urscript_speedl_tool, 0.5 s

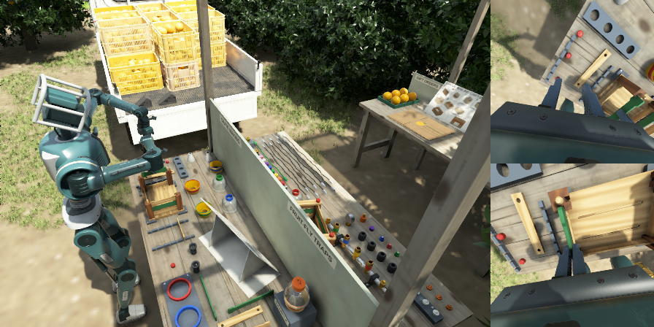R -537 1150 1431, 0 100 -1, 41 -1 -91, 5. L -606 1082 1632, 0 100 0, 72 0 -69, 40. Base. Camera 1297, 0 61 79, 100 0 0

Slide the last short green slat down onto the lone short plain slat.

speedl(in_tool([0.000, 0.000, 0.098, 0.01, -0.01, 0.00]), a=5) # right
rq_move(255) # right
speedl(in_tool([0.000, 0.000, 0.000, 0.00, 0.00, 0.00]), a=5) # left
rq_move(163) # left
set_base([0.000, 0.000, 0.000])
